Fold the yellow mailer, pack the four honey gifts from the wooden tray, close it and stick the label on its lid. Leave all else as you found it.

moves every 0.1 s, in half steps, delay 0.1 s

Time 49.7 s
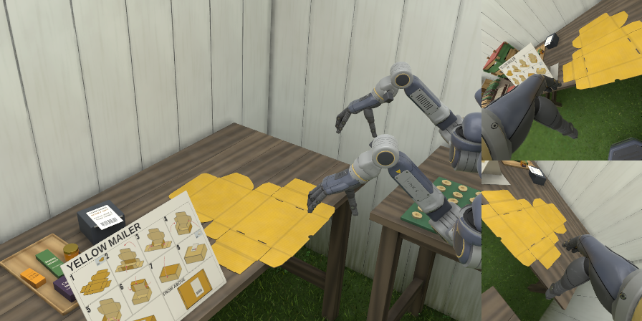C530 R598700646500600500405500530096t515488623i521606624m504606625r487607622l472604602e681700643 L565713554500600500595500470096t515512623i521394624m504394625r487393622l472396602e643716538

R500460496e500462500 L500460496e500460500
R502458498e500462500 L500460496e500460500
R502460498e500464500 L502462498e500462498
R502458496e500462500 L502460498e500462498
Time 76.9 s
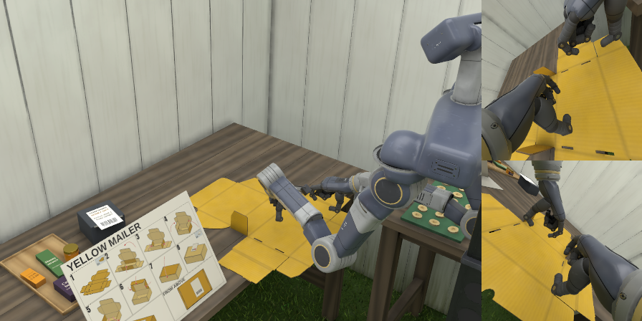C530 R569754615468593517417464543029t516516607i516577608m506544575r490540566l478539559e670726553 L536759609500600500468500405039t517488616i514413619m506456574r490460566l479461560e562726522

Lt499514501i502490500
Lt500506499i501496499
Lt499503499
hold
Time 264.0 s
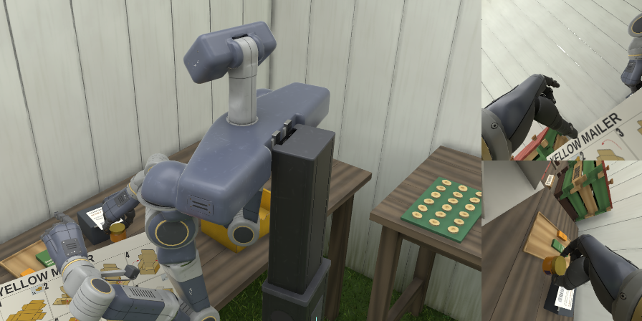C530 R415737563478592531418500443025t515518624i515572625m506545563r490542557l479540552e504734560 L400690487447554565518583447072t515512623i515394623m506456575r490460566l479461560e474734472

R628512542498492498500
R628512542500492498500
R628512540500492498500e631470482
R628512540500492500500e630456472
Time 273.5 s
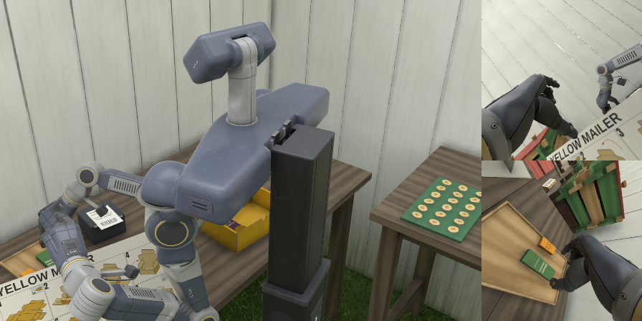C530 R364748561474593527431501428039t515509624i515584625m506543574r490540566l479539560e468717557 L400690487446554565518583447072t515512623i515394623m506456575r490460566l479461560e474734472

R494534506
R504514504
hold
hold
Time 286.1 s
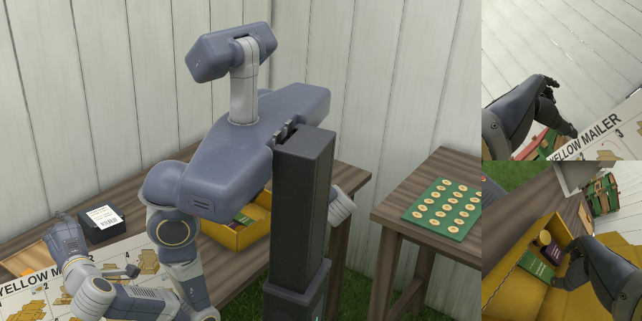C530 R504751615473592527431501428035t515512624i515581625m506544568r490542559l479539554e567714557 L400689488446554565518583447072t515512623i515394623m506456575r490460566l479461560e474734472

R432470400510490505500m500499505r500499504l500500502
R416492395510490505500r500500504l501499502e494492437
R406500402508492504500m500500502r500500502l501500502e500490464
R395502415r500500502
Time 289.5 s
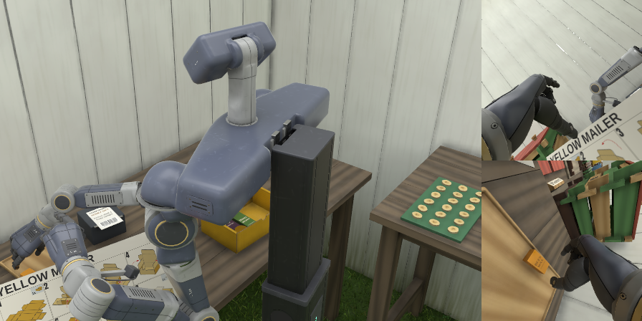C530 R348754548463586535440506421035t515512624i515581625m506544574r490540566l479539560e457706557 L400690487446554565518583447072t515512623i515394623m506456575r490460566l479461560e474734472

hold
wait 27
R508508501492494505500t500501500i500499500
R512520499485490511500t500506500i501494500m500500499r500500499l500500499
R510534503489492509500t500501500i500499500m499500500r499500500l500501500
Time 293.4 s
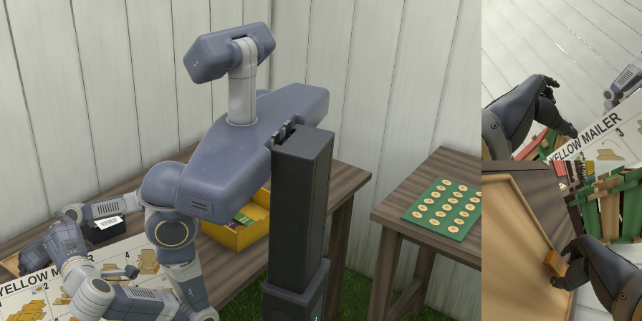C530 R349769547457586526444497417033t515513624i515580625m506543575r490540566l478539560e459709558 L400690487446554565518583447072t515512623i515394623m506456575r490460566l479461560e474734472

hold
Rt500505500i500495500
hold
Rt500505500i500495500
Rt500504500i500495500
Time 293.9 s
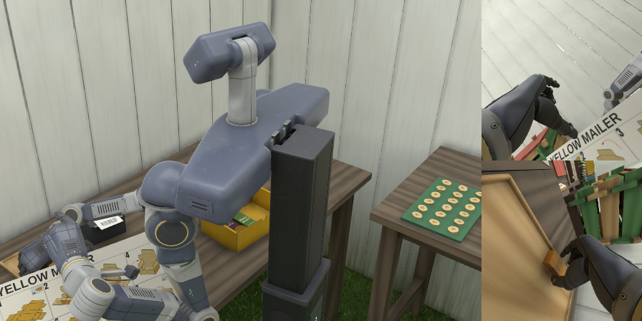C530 R349769547457586526444497417027t515517624i515576625m506543575r490540566l478539560e459709558 L400690487446554565518583447072t515512623i515394623m506456575r490460566l479461560e474734472

Rt500504500i500495500
Rt500504500i500495500
Rt500504500i500495500
Rt500504500i500495500
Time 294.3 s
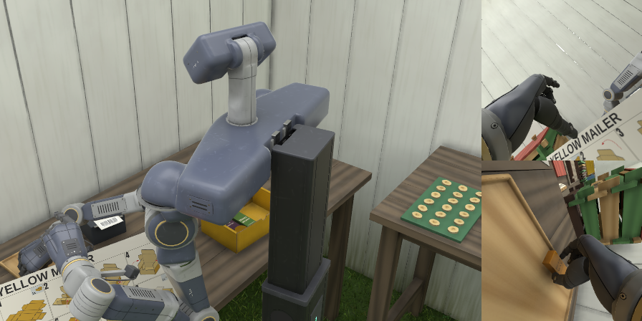C530 R349769547457586526444497417020t515522624i515570625m506543575r490540566l478539560e459709558 L400690487446554565518583447072t515512623i515394623m506456575r490460566l479461560e474734472

Rt500501500i500495500
Rt500504499i500496499m500500499r500500499
Rt500509498i501492498m500500497r500500497l501501498
Rt501514497i502489497
R502490500m500500497r500500497l501501497
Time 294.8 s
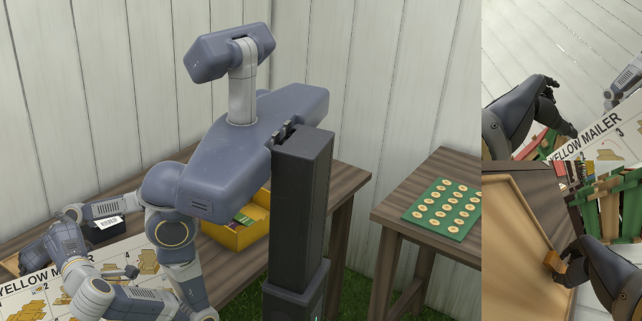C530 R349769547457586526444497417017t515523624i515568625m506544573r490540565l479539558e459709558 L400690487446554565518583447072t515512623i515394623m506456575r490460566l479461560e474734472

R502474500t501514497i502487497m500500497r500500497
R506446500i501487497m500500497r500500497l500500498
R516410503m500500497r500500497l500500498
R538406506
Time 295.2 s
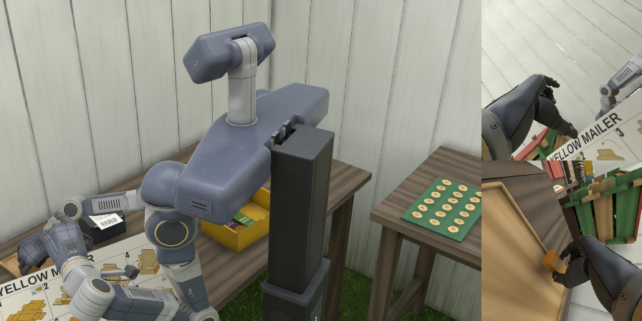C530 R350761547457586526444497417017t515524624i516568625m506544569r490540561l479540556e460710558 L400690487447554565518583447072t515512623i515394623m506456575r490460566l479461560e474734472

R573438513m500500497r500501497l500501498e556550496
R599472518
R615488521m500500497r500501498l500501498
R623496524
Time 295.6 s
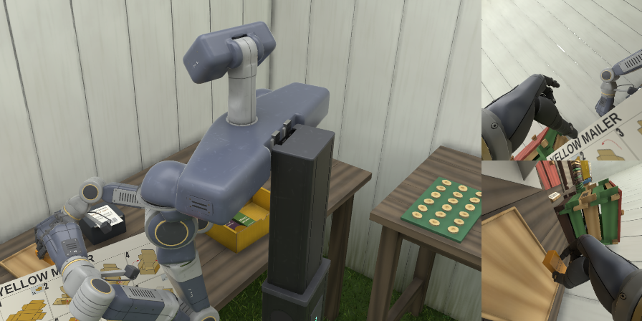C530 R366749550457586526444497417017t515524624i515568625m506544566r490541558l478541553e472721558 L400689487447554565518583447072t515512623i515394623m506456575r490460566l479461560e474734472

R625498524m500501498r500501498l500501498
R625498524498502498500
R625500522
R625500522m500501499r499502499
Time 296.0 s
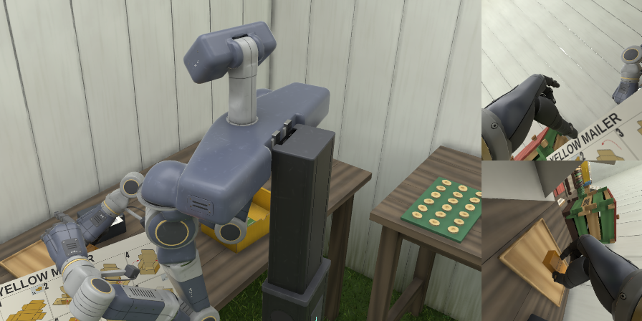C530 R393748555457586526443496418017t515524624i515568625m506545563r490542556l478542551e495732560 L400690487447554565518583447072t515512623i515394623m506456575r490460566l479461560e474734472

R625500522
R625498522
R625498522
R625500526
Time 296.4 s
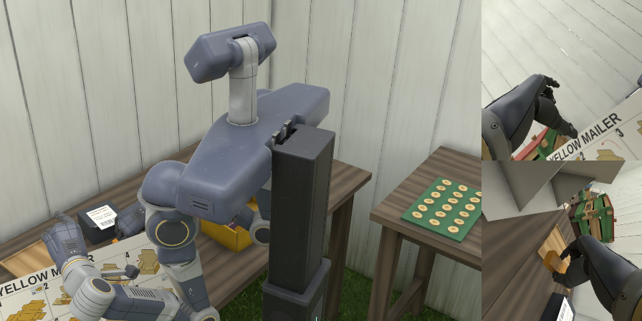C530 R420748560457586526443496418018t515524624i515568625m506545563r490543556l478542551e520734560 L400689487447554565518583447072t515512623i515394623m506456575r490460566l479461560e474734472

R622498532
R620496540500502500500e618456479
R615496551
R610494561502502498500
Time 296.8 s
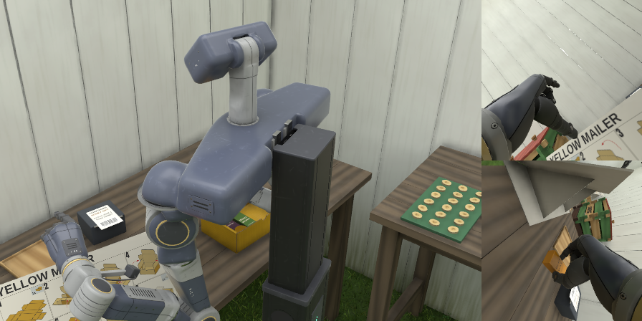C530 R447747567457586526443496418018t515524624i515568625m506545563r490543556l478542551e547728557 L400689488446554565518583447072t515512623i515394623m506456575r490460566l479461560e474734472

R606494567500504498500
R606494569
R606494569500502500500
R604494569502504500500
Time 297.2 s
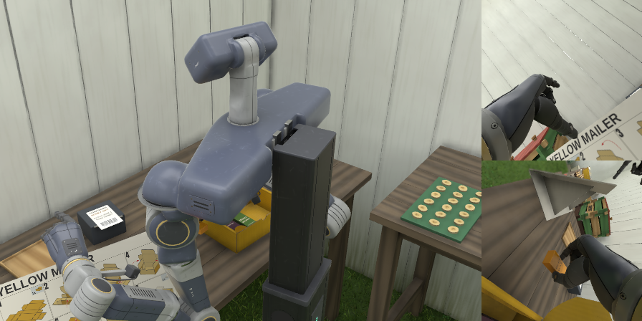C530 R470745582458587527441496419018t515524624i515568625m506545562r490543556l478542551e562717548 L400689488446554565518583447072t515512623i515394623m506456575r490460566l479461560e474734472

R602492575
R597492580500506500500
R589492590500508500500e504504528
R580492597500510498500e511504551
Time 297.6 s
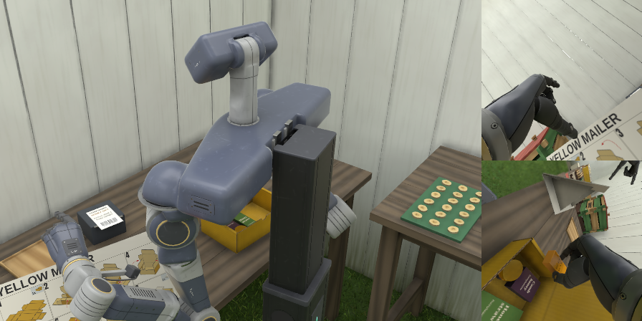C530 R491743598458586528439496421018t515524624i515568625m506545562r490543556l478542551e565714544 L400689487446554565518583447072t515512623i515394623m506456575r490460566l479461560e474734472

R576492603500512498500e516500563
R572498603500512500500e518492565
R566516600500510500500
R556530590502508500500
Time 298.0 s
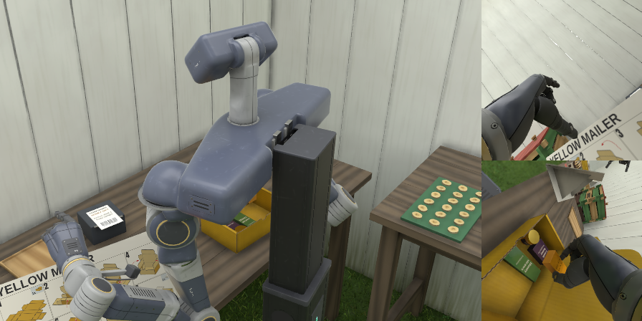C530 R507742620461587531433496426018t515524624i515568625m506545562r490543556l478542551e568713556 L400689488446554565518583447072t515512623i515394623m506456575r490460566l479461560e474734472

R535526556
R515514523
hold
hold
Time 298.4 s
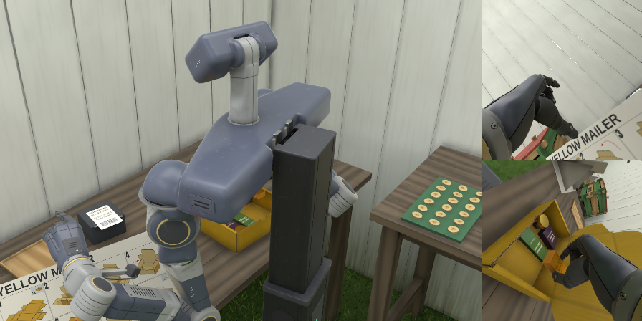C530 R514747631462587532432497427018t515524624i515568625m506545562r490543556l478542551e569712565 L400689488446554565518583447072t515512623i515394623m506456575r490460566l479461560e474734472

R500500498500502500500
hold
hold
hold
hold
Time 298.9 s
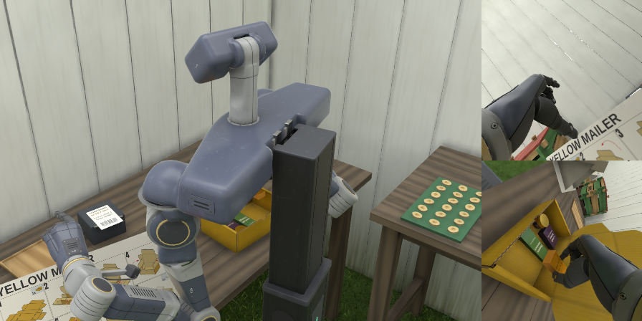C530 R514747631462587532431497428018t515524624i515568625m506545562r490543556l478542551e569712564 L400689488446554565518583447072t515512623i515394623m506456575r490460566l479461560e474734472

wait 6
R498520498
R496544496
R498562498
R500568498
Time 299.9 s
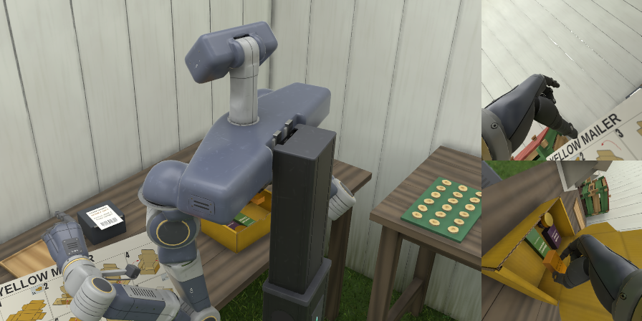C530 R513754630462587532431497428018t515524624i515568625m506545562r490543556l478542551e568713564 L400689488446554565518583447072t515512623i515394623m506456575r490460566l479461560e474734472

R500564498
R500552498
R502538498
R500524498
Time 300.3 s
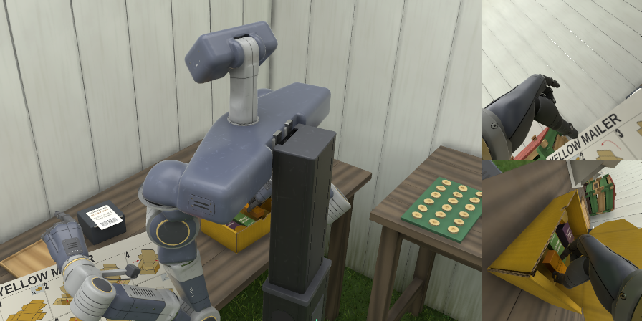C530 R513767630462587532431496428018t515524624i515568625m506545562r490543556l478542551e564716563 L400689488446554565518583447072t515512623i515394623m506456575r490460566l479461560e474734472

R500512498
hold
hold
hold
hold
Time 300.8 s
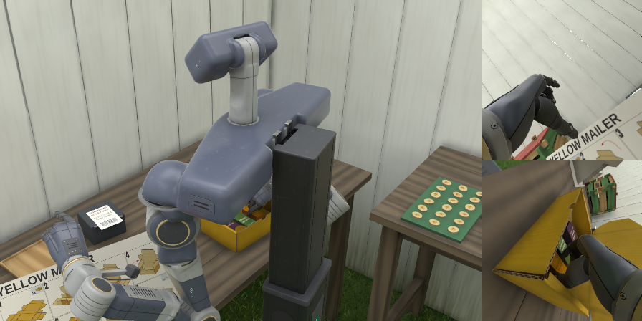C530 R513770630462587532431497428018t515524624i515568625m506545562r490543556l478542551e564717562 L400689488446554565518583447072t515512623i515394623m506456575r490460566l479461560e474734472

hold
hold
R498498500
hold
R500500498
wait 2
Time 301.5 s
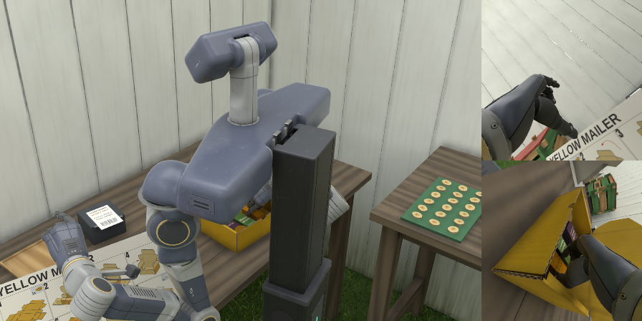C530 R513770630462587532431497428018t515524624i515568625m506545562r490543556l478542551e564717563 L400689488446554565518583447072t515512623i515394623m506456575r490460566l479461560e474734472

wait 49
Rt500513497i502487496
hold
hold
hold
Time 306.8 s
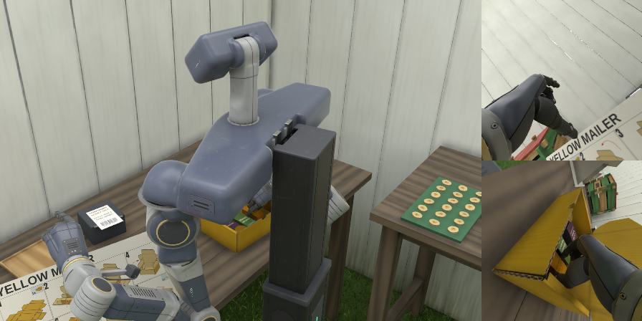C530 R513770630462587532431497428018t515524624i515567625m506545562r490543556l478542551e564717562 L400689488446554565518583447072t515512623i515394623m506456575r490460566l479461560e474734472

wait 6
R500498500t501510498i501489497
R500496500t500504499i500496499
R500496498t500499500i500501500
R500488498t500498500i501502500
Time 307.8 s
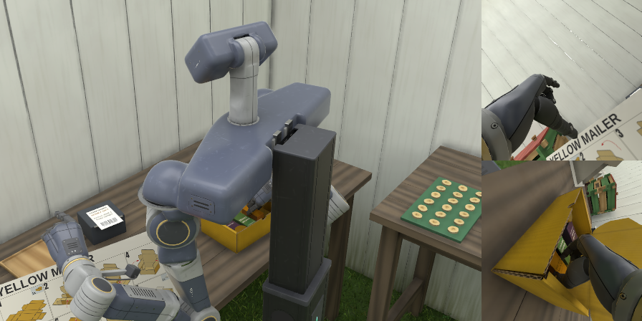C530 R513770630462587532431497428018t515523624i515568625m506545562r490543556l478542551e564717563 L400689488446554565518583447072t515512623i515394623m506456575r490460566l479461560e474734472

R500446498t500497500i500503500
R500402496500502500500t500496500i500504500
R497386482496508502500t500496500i500506500m500499505r500499502l500500502
R495390460492514501500m500499506r500498506l501498505
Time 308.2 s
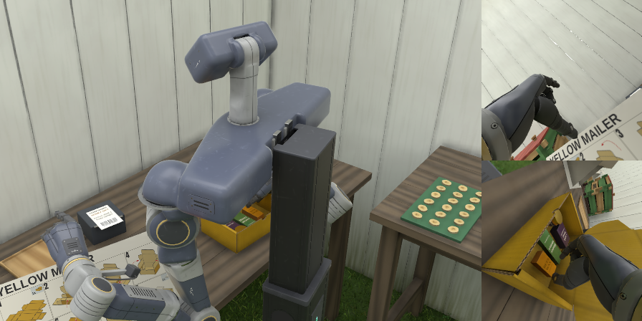C530 R513758630462587533430497428023t515520624i515571625m506545562r490543556l478542551e566715562 L400689488446554565518583447072t515512623i515394623m506456575r490460566l479461560e474734472

R489410427484524503500m500500506r500498504l501497505
R480434403478534505500m500500506r501497504l501498504
R456452401476538506500m500499505r500498504l500500503
R429464411476536506500m500499504r500499503l500500502e459508413
